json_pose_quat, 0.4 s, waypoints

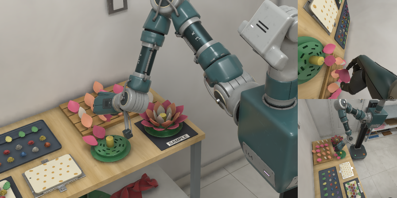R 328 -542 123, -30 -69 -66, 90 -44 4, 27, tips 15 18 124, 15 75 125, 7 45 65, -10 42 57, -22 42 52. Base. Camera 659 681 1035, -30 -76 -57, -91 40 -5
{"arm": {"position": [0.328, -0.542, 0.123], "rotation": [0.233, 0.777, 0.476, -0.339], "gripper": 0.027, "thumb": [0.015, 0.018, 0.124], "index": [0.015, 0.075, 0.125], "middle": [0.007, 0.045, 0.065], "ring": [-0.010, 0.042, 0.057], "little": [-0.022, 0.042, 0.052]}, "base": [0.000, 0.000, 0.000]}

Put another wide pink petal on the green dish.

{"arm": {"position": [0.324, -0.527, 0.113], "rotation": [0.227, 0.785, 0.462, -0.346], "gripper": 0.012, "thumb": [0.015, 0.025, 0.123], "index": [0.016, 0.067, 0.124], "ring": [-0.011, 0.042, 0.057], "little": [-0.021, 0.041, 0.053]}}
